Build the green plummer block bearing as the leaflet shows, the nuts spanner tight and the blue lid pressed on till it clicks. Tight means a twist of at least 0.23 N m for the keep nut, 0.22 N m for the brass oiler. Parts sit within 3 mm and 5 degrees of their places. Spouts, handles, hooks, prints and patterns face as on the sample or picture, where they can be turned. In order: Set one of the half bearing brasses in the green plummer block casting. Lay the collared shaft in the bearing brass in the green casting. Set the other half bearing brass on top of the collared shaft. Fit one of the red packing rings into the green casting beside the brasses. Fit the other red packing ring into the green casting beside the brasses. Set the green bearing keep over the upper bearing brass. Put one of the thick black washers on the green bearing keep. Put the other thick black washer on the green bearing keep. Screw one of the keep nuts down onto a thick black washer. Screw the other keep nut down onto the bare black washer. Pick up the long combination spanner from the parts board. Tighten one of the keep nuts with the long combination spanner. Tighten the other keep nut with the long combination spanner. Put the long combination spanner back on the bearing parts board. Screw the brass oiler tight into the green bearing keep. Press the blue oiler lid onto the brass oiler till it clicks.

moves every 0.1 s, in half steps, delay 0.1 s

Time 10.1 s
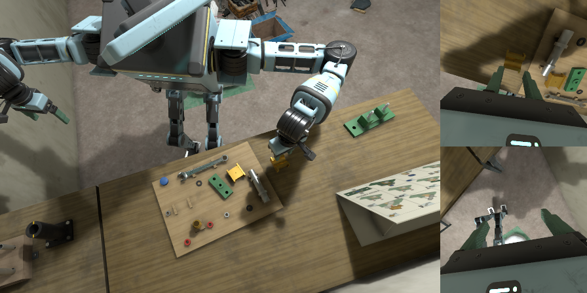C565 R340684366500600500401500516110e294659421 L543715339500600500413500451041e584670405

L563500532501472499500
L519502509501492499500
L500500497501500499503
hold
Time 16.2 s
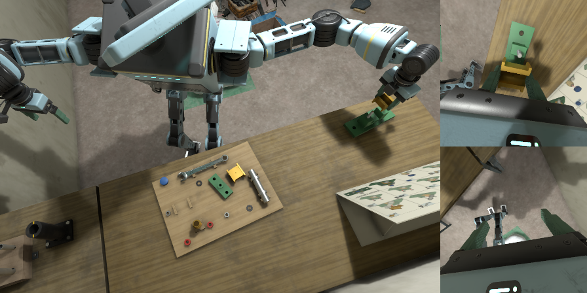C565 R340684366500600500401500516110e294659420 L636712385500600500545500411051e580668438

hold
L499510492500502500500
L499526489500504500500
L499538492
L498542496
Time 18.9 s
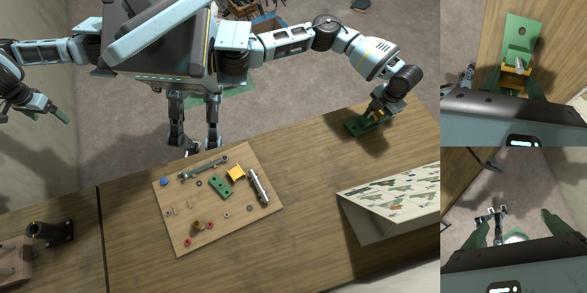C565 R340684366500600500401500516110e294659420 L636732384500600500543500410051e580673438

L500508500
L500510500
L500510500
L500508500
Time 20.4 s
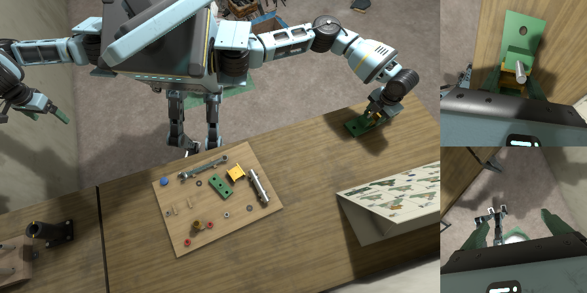C565 R340684366500600500401500516110e294659420 L636736384500600500543500410059e580674437

L500486500
L500466500
L499432501
L497400500500502500524
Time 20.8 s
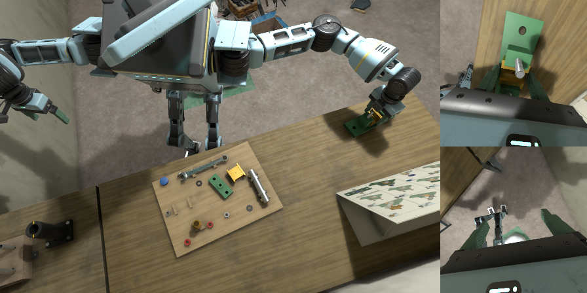C565 R340684366500600500401500516110e294659420 L636732384500600500543500410059e580673437

L478398489500518500500
L450416472500538500500e498484506
L421454457500560500500e496500510
L400490444500578500500
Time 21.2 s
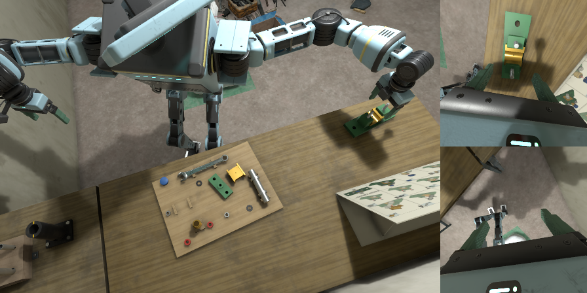C565 R340684366500600500401500516110e294660420 L631712381500600500530500405083e579668439

L390510437500586500500
L386516433500588500500
L387516434500588500500e507506480
L387516434501588501500e511510470
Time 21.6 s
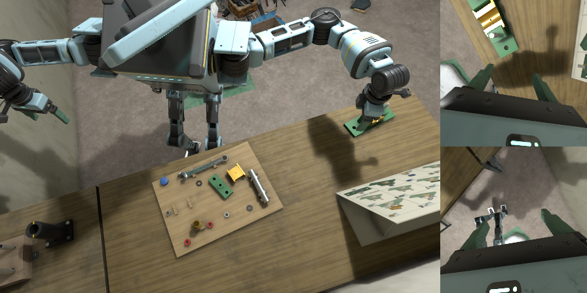C565 R340684366500600500401500516110e294660420 L608712367501600500469500405083e579668440

L386516433501588501500e513506461
L389514436500586500500e514502448
L387514434500586500500e515504438
L387514434501588501500
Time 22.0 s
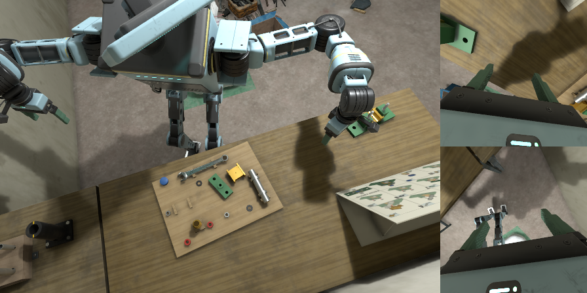C565 R340684366500600500401500516110e294659420 L583715353501600500417501444083e582669431

L391514436500586503500
L390514434499586501500
L389512436500586500500
L389512436500586500500
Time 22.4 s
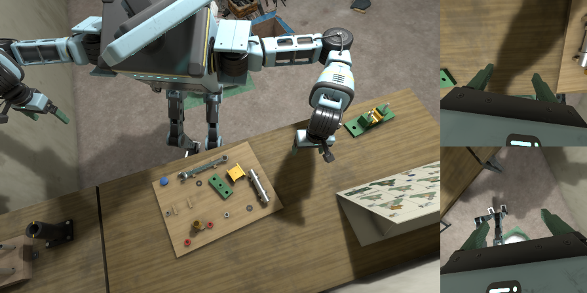C565 R340684366500600500401500516110e294659420 L559718339500600500400500507083e584669413

L390514434500584500500
L391512436500584500500
L393512437500582500500
L400514441499578501500
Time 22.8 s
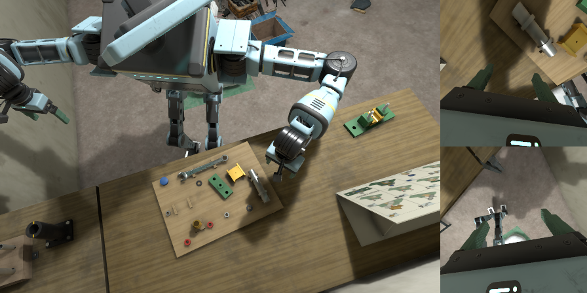C565 R340684366500600500401500516110e294659420 L534721325501600500425500566083e581669387

L430522459499556501500e467502428
L465532479500528500500
L490524494
L499512499499502501500
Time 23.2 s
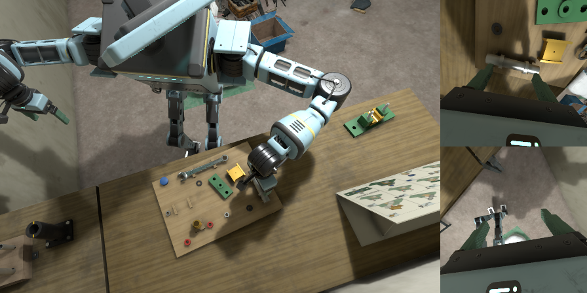C565 R339685366500600500401500516110e294660420 L518726316501600500459500591083e574671371

hold
hold
L501506501500500500500
L503514500500502500500
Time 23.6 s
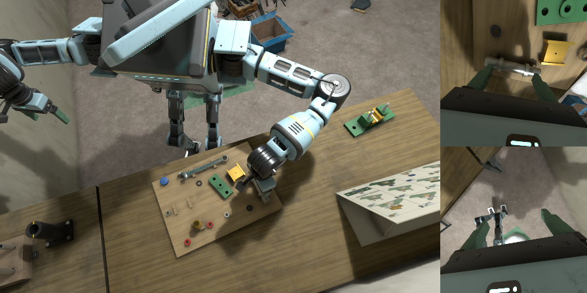C565 R340684366500600500401500516110e294659420 L518728316500600500460500592083e574671371

L503518500
L501518501
hold
L500504500
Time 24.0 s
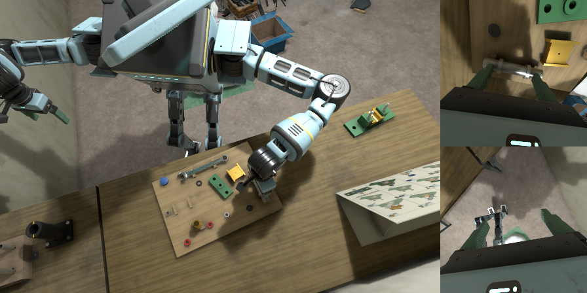C565 R340684366500600500401500516110e294659420 L518731316500600500461500592083e574672371

hold
hold
L500500500500500500474
hold
hold
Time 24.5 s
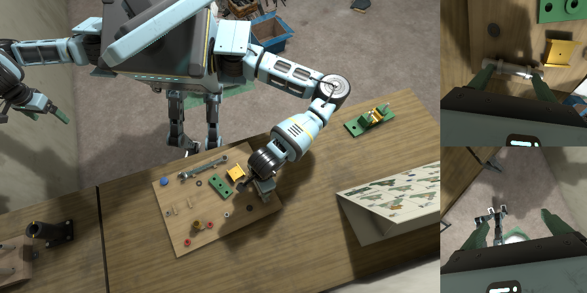C565 R340684366500600500401500516110e294659420 L518732316500600500461500592075e574672371

hold
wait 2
L500496500
L500478500
L501454501
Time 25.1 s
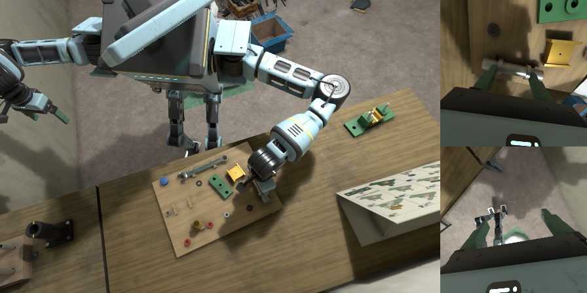C565 R340684366500600500401500516110e294659420 L518731316500600500461500592068e574672371

L507420504500494500500
L521398513500482500500
L556422534500456500500
L593458555500430500500
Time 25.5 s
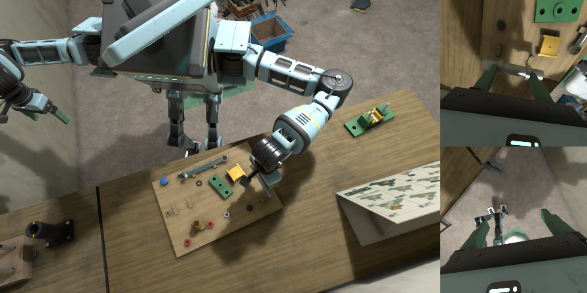C565 R339684366500600500401500516110e294659420 L522714318500600500451500587068e575669373

L610480566500416500500
L610486566500414500500
L609488564500412500500
L610488566500412500500e512508610
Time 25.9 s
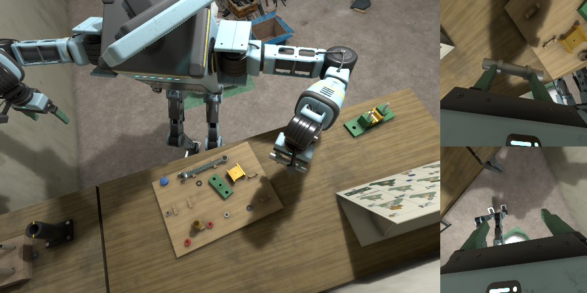C565 R340684366500600500401500516110e294659420 L546710332500600500409500542068e583669396

L610488566500414500500e505514603
L609488564500414500500
L610488566500414500500
L610490566500414500500e488482577
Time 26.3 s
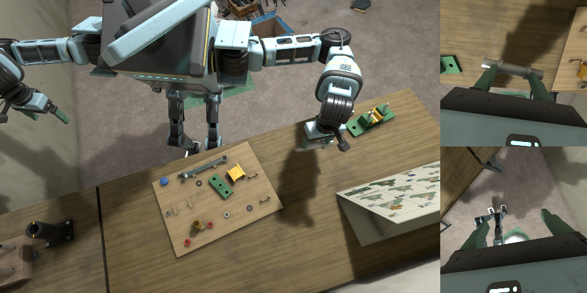C565 R340684366500600500401500516110e294659420 L570708346500600500403500476068e584671419

L610486563500414500500e485464575
L611484564500414500500
L611486564500414500500
L610488563500414500500
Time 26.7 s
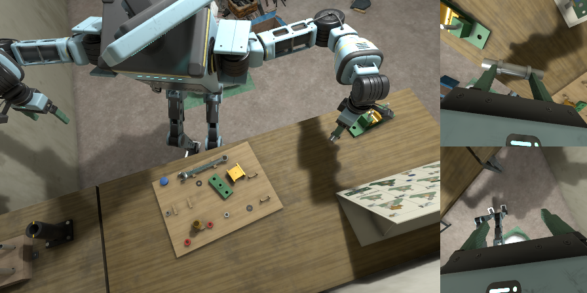C565 R340684366500600500401500516110e294659420 L595706360499600500438499422068e581665435

L610488563500412500500e493496520
L610488563500414500500e495500512
L611488564500414500500
L604492560501418499500
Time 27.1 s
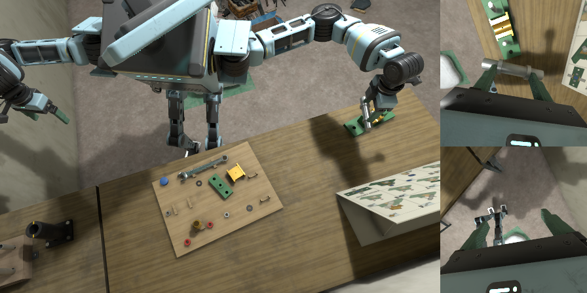C565 R340684366500600500401500516110e294659420 L620705374499600499500499400068e579664440

L582512546501436499500
L554534529500458500500
L526554513500478500500
L509564502
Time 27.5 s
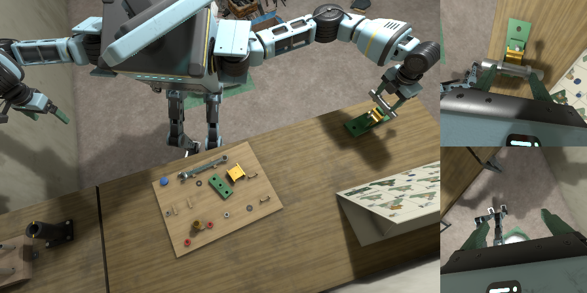C565 R340684366500600500401500516110e294659420 L636709384499600500542500409068e580663438

L500558497
L497546497
L497524497
hold
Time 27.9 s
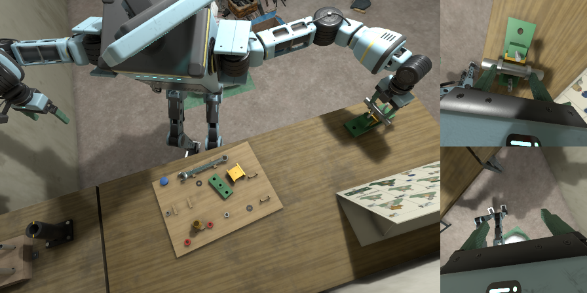C565 R340684366500600500401500516110e294659420 L636722384500600500543500410068e580667438

hold
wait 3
L500498500
L499502501
L499506501
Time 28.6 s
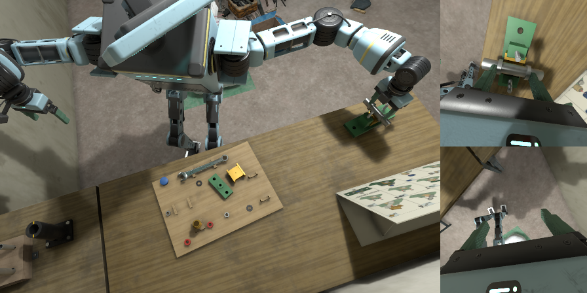C565 R340684366500600500401500516110e294659420 L636722384500600500543500410068e580667438

L499508501
L499508499
L499506499e500510500
L500506500
